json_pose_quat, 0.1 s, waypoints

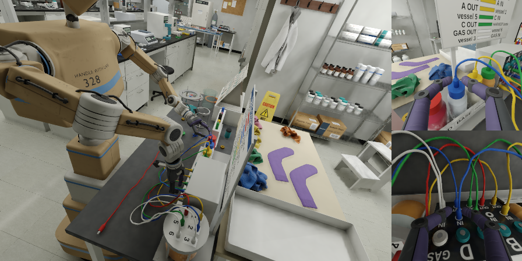R 506 -186 117, 18 10 -98, 15 98 13, 17, tips 0 -17 146, 0 17 146. L 580 151 171, 79 -58 -20, -60 -80 -1, 17, tips 0 17 146, 0 -17 147. Base. Camera 563 -672 752, -5 82 -57, 97 17 16
{"right": {"position": [0.506, -0.186, 0.117], "rotation": [0.088, 0.080, 0.991, 0.060], "gripper": 0.017, "thumb": [0.000, -0.017, 0.146], "index": [0.000, 0.017, 0.146]}, "left": {"position": [0.580, 0.151, 0.171], "rotation": [0.195, 0.734, -0.248, 0.601], "gripper": 0.017, "thumb": [0.000, 0.017, 0.146], "index": [0.000, -0.017, 0.147]}, "base": [0.000, 0.000, 0.000]}

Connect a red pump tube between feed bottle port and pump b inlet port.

{"right": {"position": [0.445, -0.227, 0.146], "rotation": [0.070, 0.268, 0.960, 0.049], "gripper": 0.018, "thumb": [0.000, -0.018, 0.146]}, "left": {"position": [0.507, 0.179, 0.212], "rotation": [0.156, 0.766, -0.403, 0.476], "thumb": [0.000, 0.016, 0.146]}}
